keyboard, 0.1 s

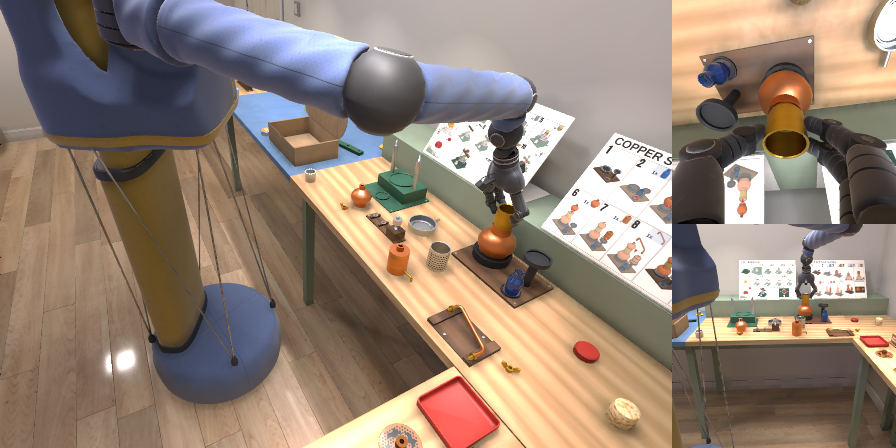R 502 588 881, 34 93 11, -28 -1 96, 46, tips 0 -34 176, 15 34 178, -15 36 178. Base. Camera 765, 3 59 81, 100 -4 0

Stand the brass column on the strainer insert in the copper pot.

> f2 x14
